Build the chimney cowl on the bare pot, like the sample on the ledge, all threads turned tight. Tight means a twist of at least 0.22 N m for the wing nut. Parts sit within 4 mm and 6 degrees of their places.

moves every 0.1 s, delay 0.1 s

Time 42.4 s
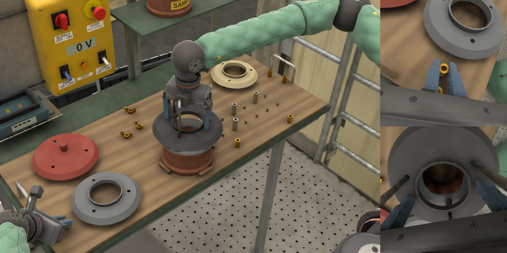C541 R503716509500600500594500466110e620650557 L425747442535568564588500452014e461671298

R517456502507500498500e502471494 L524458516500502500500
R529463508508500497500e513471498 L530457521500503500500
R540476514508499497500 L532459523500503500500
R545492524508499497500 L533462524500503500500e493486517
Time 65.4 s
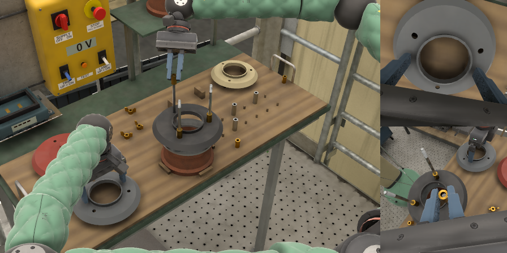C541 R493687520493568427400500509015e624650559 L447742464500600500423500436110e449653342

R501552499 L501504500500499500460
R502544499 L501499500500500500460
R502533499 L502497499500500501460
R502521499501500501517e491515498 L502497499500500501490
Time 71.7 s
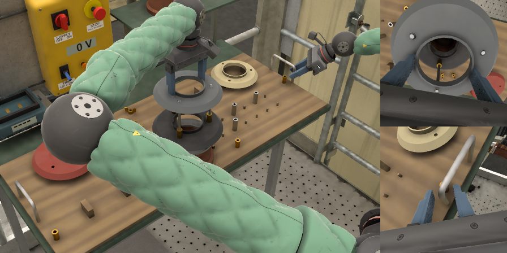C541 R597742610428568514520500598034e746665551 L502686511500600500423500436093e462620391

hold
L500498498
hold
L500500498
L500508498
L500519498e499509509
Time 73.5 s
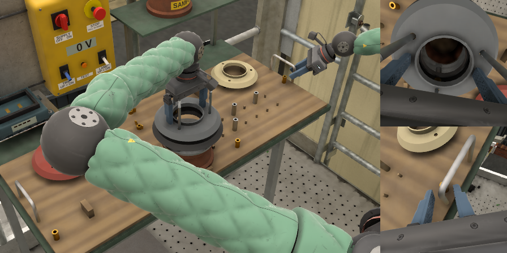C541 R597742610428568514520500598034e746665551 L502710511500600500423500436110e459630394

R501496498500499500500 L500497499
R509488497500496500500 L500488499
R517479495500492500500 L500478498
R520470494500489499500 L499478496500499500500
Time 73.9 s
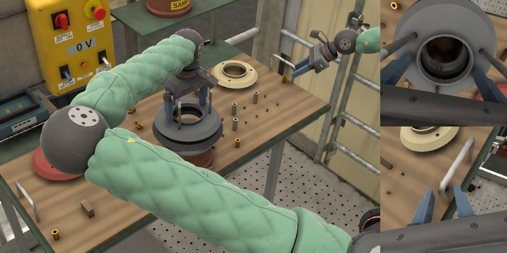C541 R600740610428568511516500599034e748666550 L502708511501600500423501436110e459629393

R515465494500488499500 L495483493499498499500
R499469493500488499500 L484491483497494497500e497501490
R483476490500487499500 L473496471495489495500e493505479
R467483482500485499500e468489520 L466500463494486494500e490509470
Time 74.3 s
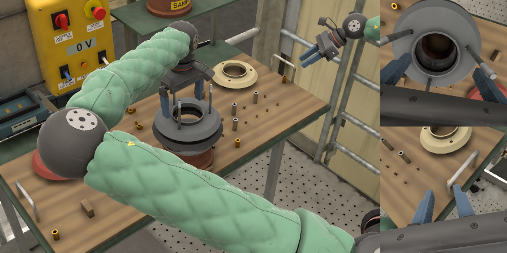C541 R603727607428569498498500600034e752667546 L498702506503600497428500431110e458627389

R458489475500484500500e460489523 L465502461494485493460e490512469
R455494472500483500500 L464502461494484493460e490514467
R456498470500482499500 L464503462495484493460e491515468
R456500469500482500500 L464505462495485492460e492516467
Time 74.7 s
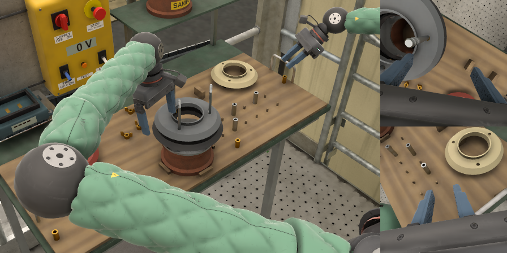C541 R588724599430570484477500597034e739662554 L485703492513599492443501418102e454631373

R457502470500482500500 L464507462495485492460e493518468
R457503468500482500500 L463508462495484491464e494519468
R457504468500482500500 L463509463496484491500e495520469
R459505469500483500500 L464511464497485491500e497518470
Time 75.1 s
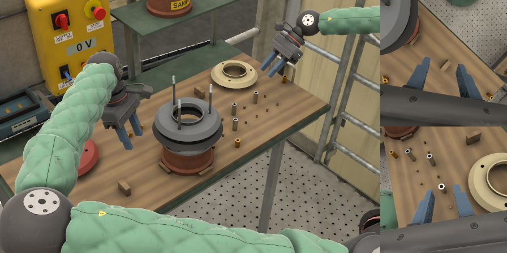C541 R567725584438570464449500586034e720661563 L467707474530595490466500406036e451638355

R459506468500482500500 L463511464498484491500
R459506469500482501500 L464512466498485491500
R461508471500482501500 L465513467498485490500
R461510470500482501500e438511509 L465515467499485490500e500519477
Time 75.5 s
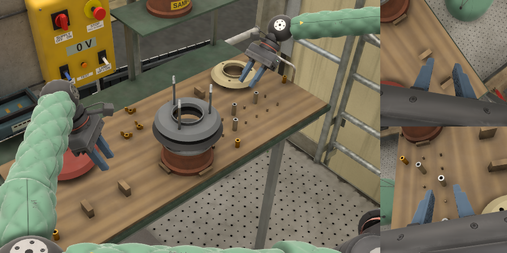C541 R551728573448570450431500572034e700663568 L453711461543590494486500401034e450646340

R461510470500482500500e437510506 L465517467500485490500e501517478
R462510472500482500500e436513503 L466517468501485491500e501517481
R463512474499483501500e436516500 L467519470501485491500e501519483
R466515476499484501500e439517498 L469523472501485491500e501518487
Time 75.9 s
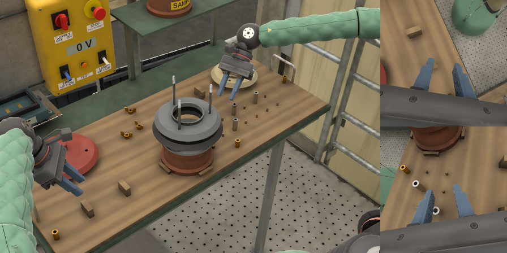C541 R532734559466569437412500548034e676667571 L436720446557582507511501401034e452654326

R470516480499485501500e442519496 L470527473502484490500
R481514487499490500500 L475531477502485491500
R492511494500495500500 L480534482503486492500
R499507499 L489531489502489494500
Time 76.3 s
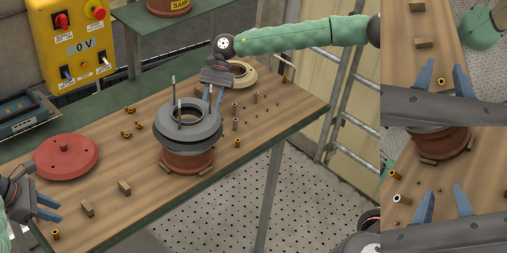C541 R520741552478568430405501531034e656672570 L423733435565572523533500406034e453662318

R502501500500499501500 L495524495502492496500
L500511500e497511508
L501503500
hold
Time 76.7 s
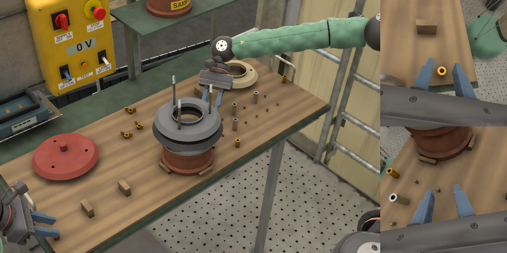C541 R520742551479568430404500529034e654674569 L421742433566568531542500409034e453667315

hold
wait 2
L502497500
R503499501 L503497501
L503497502
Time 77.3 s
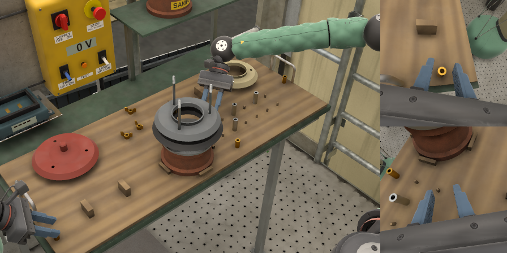C541 R520742551478568430404500529034e654674569 L421742433566568531542500409034e453668315

hold
hold
hold
R503495498
R506491494
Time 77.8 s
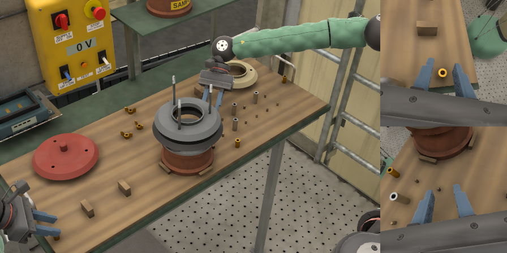C541 R521742552478568430404500529034e655674569 L421742434566568531542500409034e453668315

R513489483e506494501 Le497500510
R519491473
R525493465
R528497462e520499502
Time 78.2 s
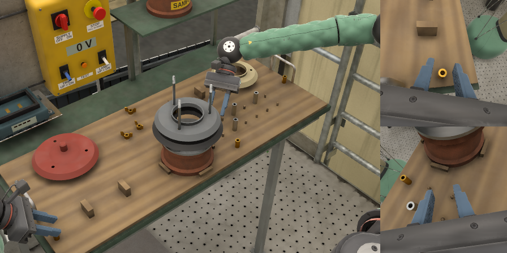C541 R525739545478568430404500529034e661671570 L421742434566568531542500409034e453668315

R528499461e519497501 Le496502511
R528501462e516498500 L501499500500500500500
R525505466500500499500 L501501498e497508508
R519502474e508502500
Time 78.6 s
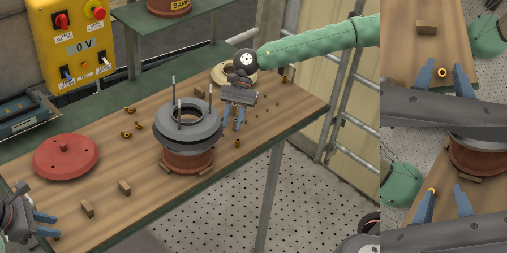C541 R538740526478568430404500529034e672669571 L421743433566568531542500409034e453669315

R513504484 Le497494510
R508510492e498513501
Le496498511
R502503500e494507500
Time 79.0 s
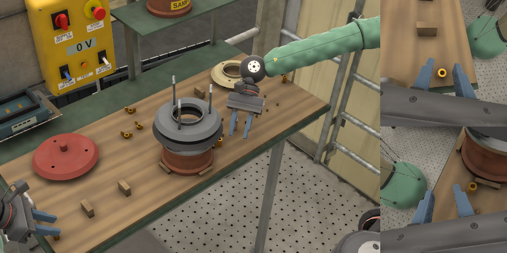C541 R542741521479568430404500530034e676668571 L421741434566568531542500409034e453666316

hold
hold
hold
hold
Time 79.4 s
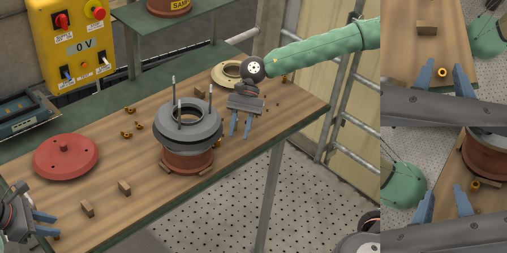C541 R542742521479568430404500529034e676669571 L421742433566568531542500409034e453668315

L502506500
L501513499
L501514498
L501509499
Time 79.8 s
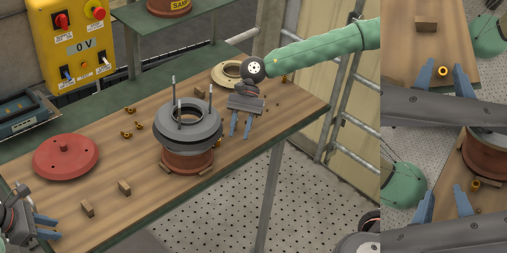C541 R542742521479568430404500529034e676669571 L421746433566568531542500409034e453669316

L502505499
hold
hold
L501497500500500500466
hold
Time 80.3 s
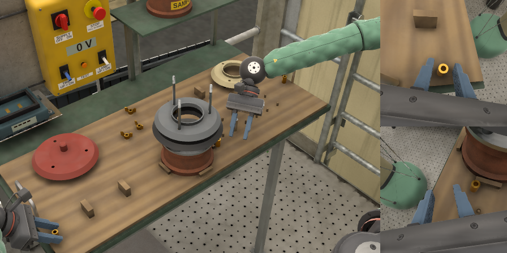C541 R542742521479568430404500529034e676669571 L421749433566568531542500409034e453670316

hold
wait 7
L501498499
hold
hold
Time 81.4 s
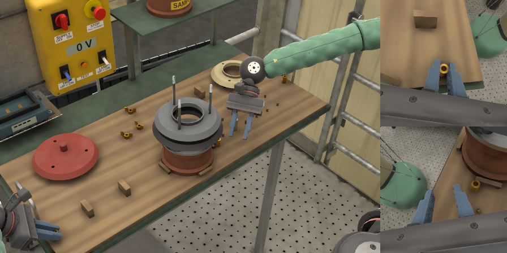C541 R542742521479568430404500529034e676669571 L421748433567568531542500409014e453670316

hold
R504494502500502500500 L502492500
R507490506500504500500 L504485502500499500500e498494507
R517486517501508500500 L511477508500498501500e499492504
R526485527501513500500 L520472515499497501500
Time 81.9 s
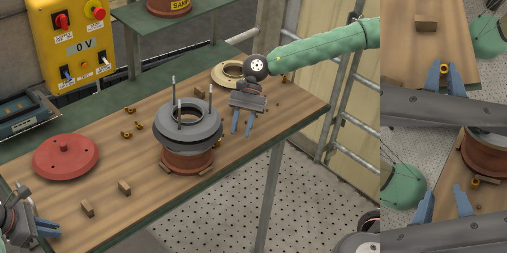C541 R544740523476568431406501533034e678668571 L422745434566568531543500410014e453669315

R533484534501517500500e547494495 L528467521499496500500
R534487536501518500500e547494493 L531464524500495500500
R534488538501518500500e546495491 L533464525500495500500
R534489538500518500500e544497489 L532465525500495500500
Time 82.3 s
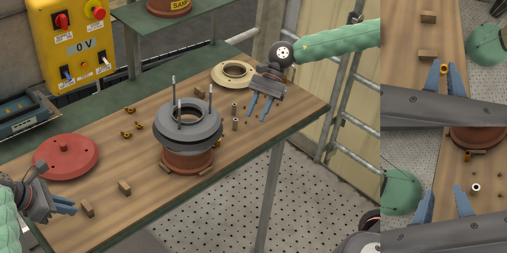C541 R558734538460570440417500556034e700665568 L434731443563569535549500413014e454665313

R534490539500518499500e542499488 L532467526500495500500
R534490540501518499500e542498486 L533465527501495500500
R535490541501518500500e540499485 L535464527501495500500
R536492541500518500500e539502484 L535466526500494500500
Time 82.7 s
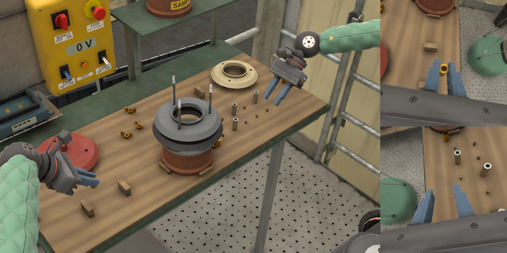C541 R572730554446570454435500576034e721663562 L447717454560569540555500416014e455661313

R535491542500518500500 L535464528500494500500
R535494541500518500500 L535468528500495499500
R534495541500518500500 L534469528501495499500e496484519
R534495542500518500500 L535469527501495500500
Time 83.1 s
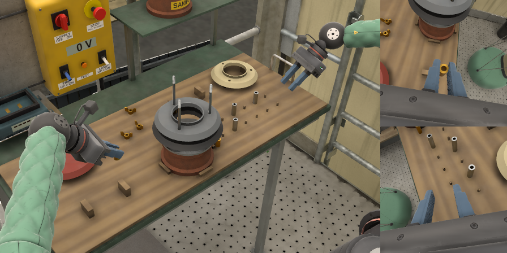C541 R587727573435570469457500590034e739664554 L462703466557569544561499421014e454657317

R535495543500518500500 L536469527500495500500
R535497544500518500500 L537470528500495500500
R533500544501518501500e517503489 L537471529501494500500e498478527
R529504543501517501500 L537471529501494500500
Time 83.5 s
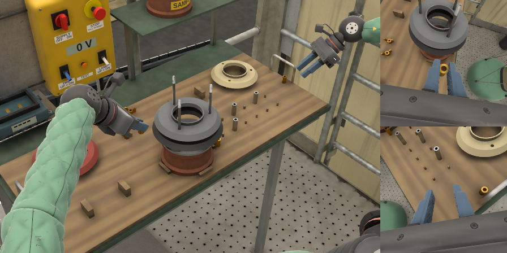C541 R601726591430570487482501598034e752667547 L477691479554569549567500426014e453650324

R518509536500515501500 L537473528501495499500
R505515528500513500500 L537475528501495499500
R488523520501513500500 L532481525501495499500e501477530
R475528514501514501500 L528485520501496500500e502478527
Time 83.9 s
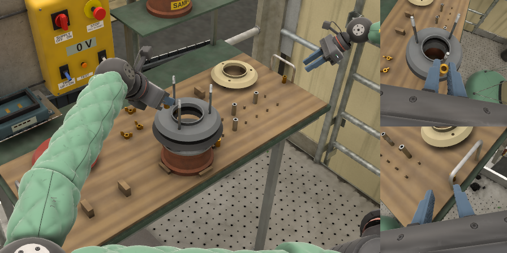C541 R607731605428569501501501600034e756668544 L491682490550568553573500431014e453640335

R474524508501512501500 L517494511e500490519
R480518504500508501500 L508501504500499500500
R489508501500504500500
hold
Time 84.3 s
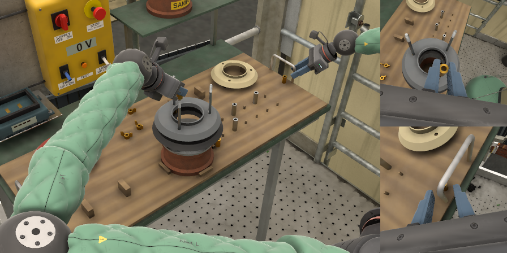C541 R598742610428568513518501598034e747666550 L499679497548568555575500434014e453634341

hold
hold
hold
hold
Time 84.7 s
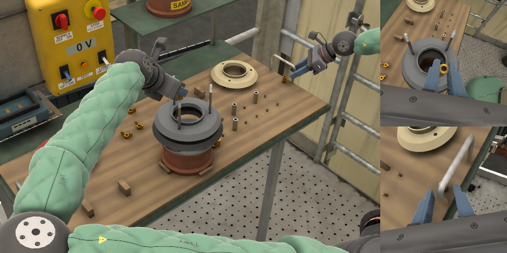C541 R597742610428568514519500598034e746666551 L500679496548568555575500434014e453634341

R499498498 L499500498
R498498497 L498500497
hold
L499499498
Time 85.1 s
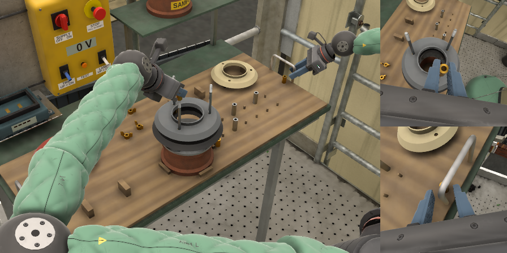C541 R597742610428568514519500598034e746666551 L499680496548568555575500434014e453635341

R500498499
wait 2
L500500498
L501501498501499499500
L501502499
